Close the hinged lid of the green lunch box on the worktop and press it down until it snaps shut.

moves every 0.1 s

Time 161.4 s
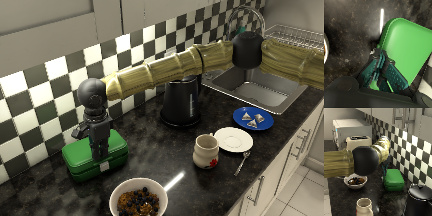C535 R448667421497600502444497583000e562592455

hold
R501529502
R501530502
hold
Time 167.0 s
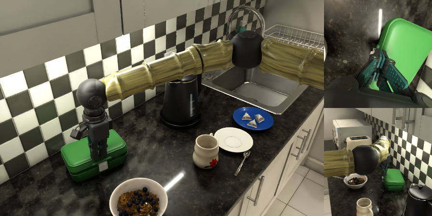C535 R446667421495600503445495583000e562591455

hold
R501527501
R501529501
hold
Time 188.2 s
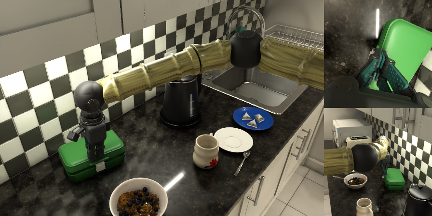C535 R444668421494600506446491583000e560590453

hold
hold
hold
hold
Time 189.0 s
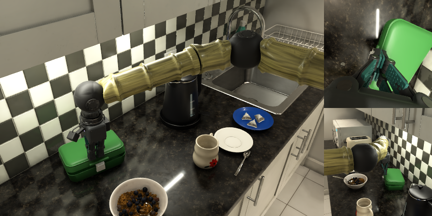C535 R444668421494600506446491583000e560590453

hold
hold
hold
hold
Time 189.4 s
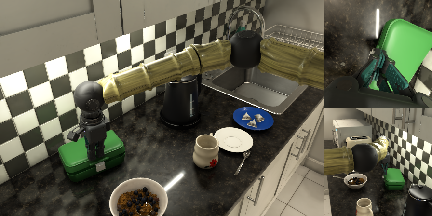C535 R444668421494600506446491583000e560590453

hold
hold
hold
hold
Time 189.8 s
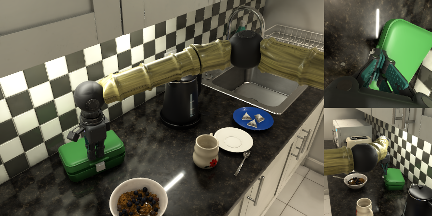C535 R444668421494600506446491583000e560590453

hold
hold
hold
hold
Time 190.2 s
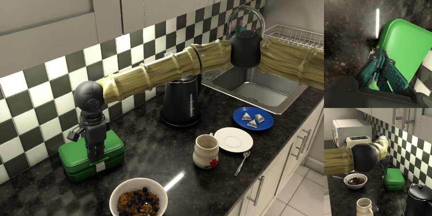C535 R444668421494600506446491583000e560590453

hold
hold
hold
hold
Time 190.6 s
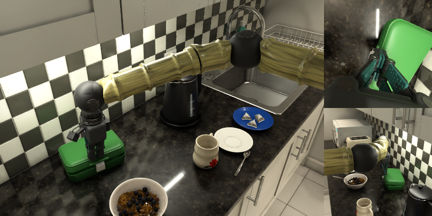C535 R444668421494600506446491583000e560590453

hold
hold
hold
hold
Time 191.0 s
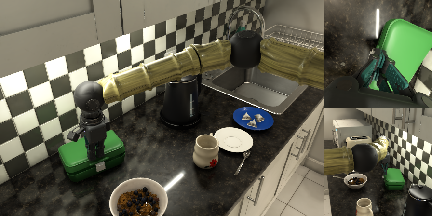C535 R444668421494600506446491583000e560590453

hold
hold
hold
hold
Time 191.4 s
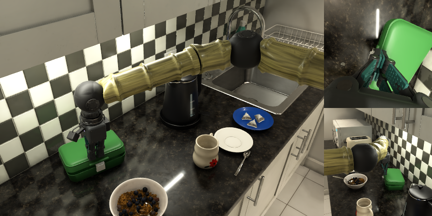C535 R444668421494600506446491583000e560590453

hold
hold
hold
hold
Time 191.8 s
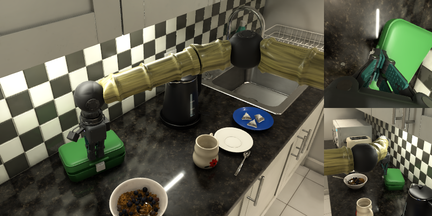C535 R444668421494600506446491583000e560590453

hold
hold
hold
hold
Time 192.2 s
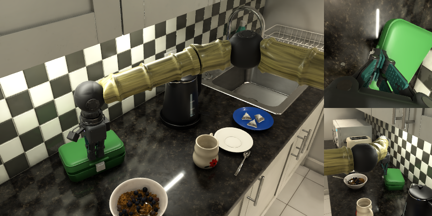C535 R444668421494600506446491583000e560590453

hold
hold
hold
hold
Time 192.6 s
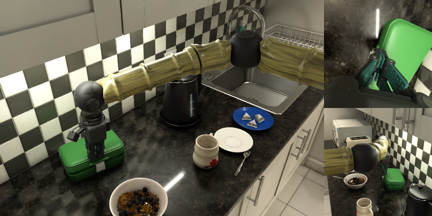C535 R444668421494600506446491583000e560590453

hold
hold
hold
hold
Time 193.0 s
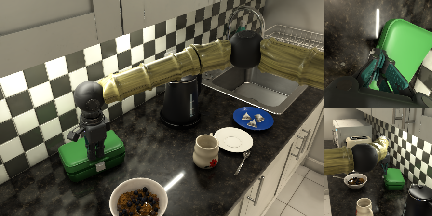C535 R444668421494600506446491583000e560590453

hold
hold
hold
hold
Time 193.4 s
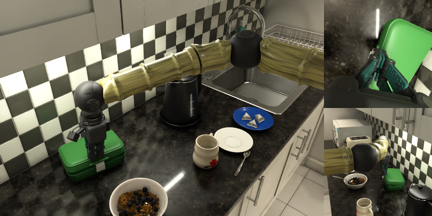C535 R444668421494600506446491583000e560590453

hold
hold
hold
hold
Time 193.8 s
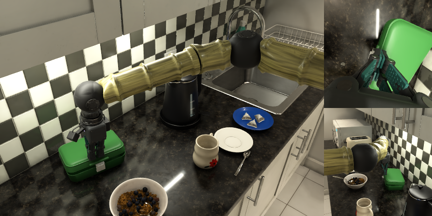C535 R444668421494600506446491583000e560590453

hold
hold
hold
hold
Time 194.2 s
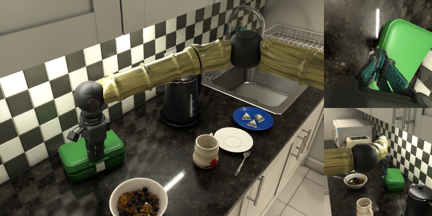C535 R444668421494600506446491583000e560590453

hold
hold
hold
hold
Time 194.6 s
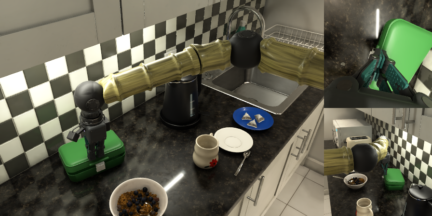C535 R444668421494600506446491583000e560590453

hold
hold
hold
hold
